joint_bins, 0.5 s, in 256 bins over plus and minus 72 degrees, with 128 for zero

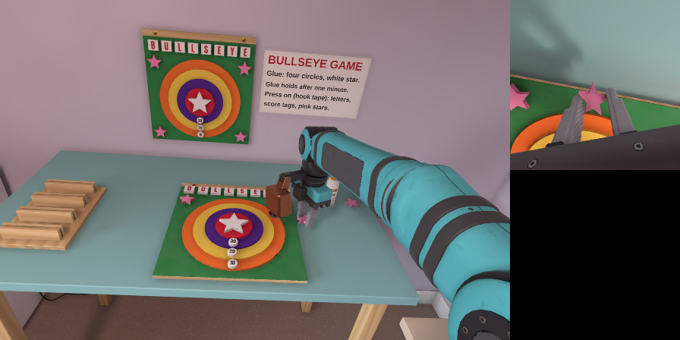R joints -21 -8 114 -1 74 -109, 532 180 65, 1 -1 -100, -76 -65 0, 29. Camera -145 188 600, 84 18 -52, 25 -96 8

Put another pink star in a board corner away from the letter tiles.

116 111 145 129 128 124 61
